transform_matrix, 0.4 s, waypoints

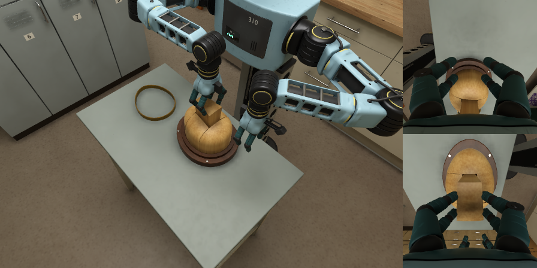R 361 69 1007, 0 0 -100, -100 5 0, 36, tips 19 -26 130, 19 26 130, -19 31 131, -19 -31 131. L 351 244 976, 1 0 -100, 100 8 1, 46, tips 19 31 131, 19 -31 131, -19 -31 131, -19 31 131. Base. Camera 780 458 1655, -40 -40 -82, -71 71 0
right matrix: -0.047 -0.999 0.000 0.361 -0.999 0.047 0.002 0.069 -0.002 0.000 -1.000 1.007; gripper: 0.036; thumb: 0.019 -0.026 0.130; index: 0.019 0.026 0.130; middle: -0.019 0.031 0.131; ring: -0.019 -0.031 0.131
left matrix: -0.083 0.997 0.008 0.351 0.997 0.083 -0.003 0.244 -0.003 0.008 -1.000 0.976; gripper: 0.046; thumb: 0.019 0.031 0.131; index: 0.019 -0.031 0.131; middle: -0.019 -0.031 0.131; ring: -0.019 0.031 0.131
base: 0.000 0.000 0.000

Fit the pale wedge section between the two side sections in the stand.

right matrix: -0.047 -0.999 -0.001 0.361 -0.999 0.047 0.004 0.068 -0.004 0.001 -1.000 0.956; gripper: 0.021; thumb: 0.019 -0.009 0.125; index: 0.019 -0.002 0.119; middle: -0.019 -0.002 0.119; ring: -0.019 0.002 0.119
left matrix: -0.083 0.997 0.008 0.351 0.997 0.083 -0.002 0.244 -0.003 0.008 -1.000 0.976; thumb: 0.019 0.030 0.131; index: 0.019 -0.032 0.131; ring: -0.019 0.032 0.132
